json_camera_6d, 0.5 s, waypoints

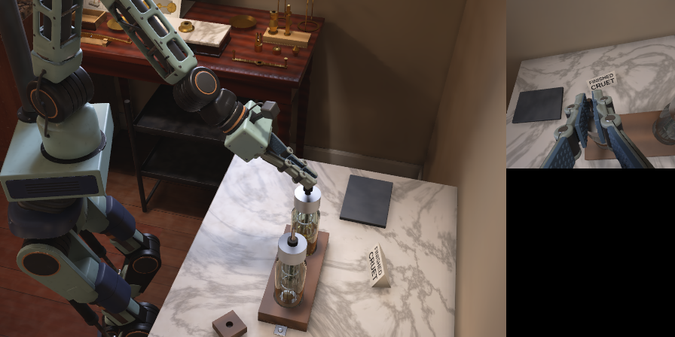R 105 16 1163, 74 57 35, -13 64 -75, 8. Base. Camera 1869, 1 -76 -66
{"arm": {"position": [0.105, 0.016, 1.163], "rotation": [0.657, -0.512, -0.554, -0.133, 0.644, -0.753], "gripper": 0.008}, "base": [0.000, 0.000, 0.000]}

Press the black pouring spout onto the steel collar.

{"arm": {"position": [0.105, 0.037, 1.181], "rotation": [0.657, -0.512, -0.553, -0.133, 0.644, -0.754], "gripper": 0.000}, "base": [0.000, 0.000, 0.000]}
